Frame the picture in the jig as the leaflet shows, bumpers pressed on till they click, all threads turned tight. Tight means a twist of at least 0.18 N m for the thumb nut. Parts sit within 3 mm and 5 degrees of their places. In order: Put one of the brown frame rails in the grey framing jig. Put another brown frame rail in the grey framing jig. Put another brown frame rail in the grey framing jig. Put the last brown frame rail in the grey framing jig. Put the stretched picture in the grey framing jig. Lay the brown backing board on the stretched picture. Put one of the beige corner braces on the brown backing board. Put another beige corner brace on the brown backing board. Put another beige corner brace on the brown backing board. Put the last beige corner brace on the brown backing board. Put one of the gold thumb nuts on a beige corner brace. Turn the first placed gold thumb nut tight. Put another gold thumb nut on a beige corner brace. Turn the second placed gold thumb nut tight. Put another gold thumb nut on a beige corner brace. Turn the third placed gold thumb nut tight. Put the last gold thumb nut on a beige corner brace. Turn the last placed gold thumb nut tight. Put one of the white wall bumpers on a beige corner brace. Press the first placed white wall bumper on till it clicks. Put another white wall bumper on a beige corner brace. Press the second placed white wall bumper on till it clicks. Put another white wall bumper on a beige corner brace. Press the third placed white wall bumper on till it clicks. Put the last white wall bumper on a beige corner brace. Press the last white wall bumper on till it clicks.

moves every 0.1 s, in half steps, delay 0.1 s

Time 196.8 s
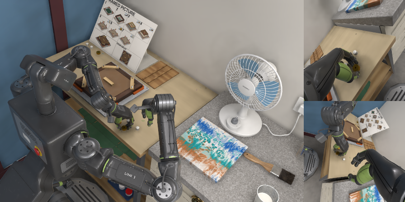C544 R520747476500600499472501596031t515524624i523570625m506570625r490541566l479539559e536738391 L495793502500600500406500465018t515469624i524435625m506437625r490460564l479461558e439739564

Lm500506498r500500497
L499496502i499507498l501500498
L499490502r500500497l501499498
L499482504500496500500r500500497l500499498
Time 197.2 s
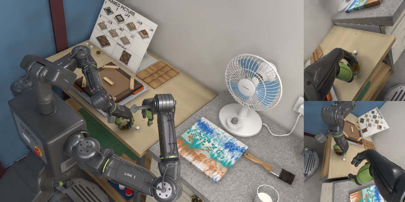C544 R520747476500600499472501596031t515524624i523570625m506570625r490541566l479539559e536738391 L495792502500600500406500465018t515469624i523435625m506437625r490460561l479460555e439739564

L499466517500490500500
L501450531500482500500r499499497l500500498e488466506
L503442554500468500500
L506442573500456500500l500499498
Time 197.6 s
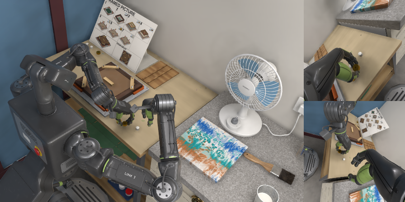C544 R520747476500600499472501596031t515524624i523570625m506570625r490541566l479539559e536738391 L496786506500600500409500459018t515469624i523435625m506437625r490460558l479460553e438735565

L506450589500448500500
L507460595500446500500r500498499l500499499
L507466597500444500500e482466504
L508470596500444500500e481448498
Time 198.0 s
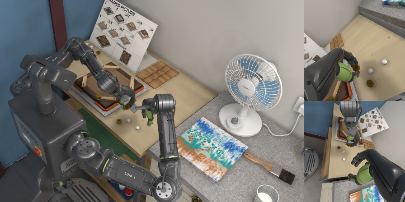C544 R520747476500600499472501596031t515524624i523570625m506570625r490541566l479539559e536738391 L498776524500600499430499429018t515469624i523435625m506437625r490458557l478458551e433730568

L508476596503442500500e485446493
L508482596503442500500e493464492
L508492596500444500500e499476492
L506504592500448500500e503482490
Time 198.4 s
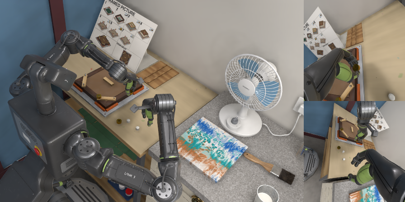C544 R520747476500600499472501596031t515524624i523570625m506570625r490541566l479539559e536738391 L500771545500600500466500406018t515469624i523435625m506437625r490457556l478458551e429720567

L505512578501454498500e508498493
L503518561501464498500e512512497
L501522537502478501500
L501516518502488501500
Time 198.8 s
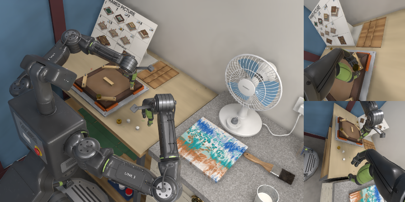C544 R520747476500600499472501596031t515524624i523570625m506570625r490541566l479539559e536738391 L502774563500600499502499400018t515469624i523435625m506437625r490457556l478458551e431720566

L498508506
hold
hold
hold
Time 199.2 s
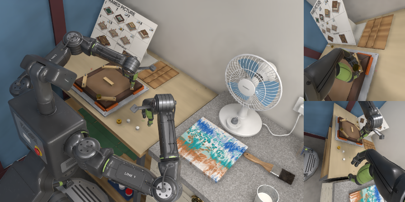C544 R520747476500600499472501596031t515524624i523570625m506570625r490541566l479539559e536738391 L502776564500600500505500400018t515469624i523435625m506437625r490457556l478458551e432721566

L497500498
L495504496
L495506496
L496504499
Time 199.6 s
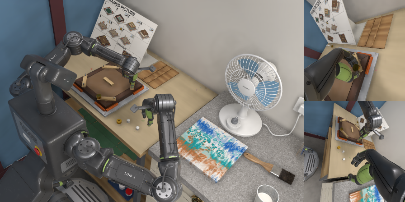C544 R520747476500600499472501596031t515524624i523570625m506570625r490541566l479539559e536738391 L502777564500600500505500400018t515469624i523435625m506437625r490457556l478458551e432722566

L497504500i500505499
L497504500
L498504499
L498502499
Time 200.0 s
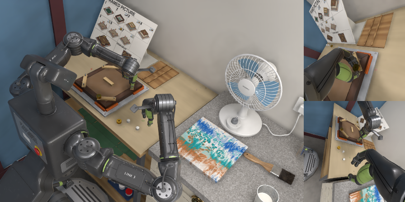C544 R520747476500600499472501596031t515524624i523570625m506570625r490541566l479539559e536738391 L502779564500600500505500400018t515469624i524435625m506437625r490457556l478458551e432722566

hold
hold
L497502500
L497504500
L497504500
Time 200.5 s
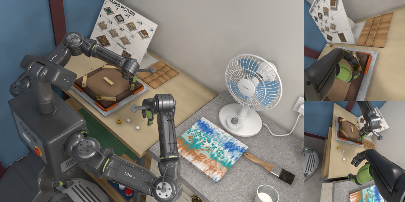C544 R520747476500600499472501596031t515524624i523570625m506570625r490541566l479539559e536738391 L502779564500600500505500400018t515469624i524435625m506437625r490457556l478458551e432723566

L497504500500504497500
L497502500500526497500
L497500500500550500500
R497498500 L499500502500580500500e437498534
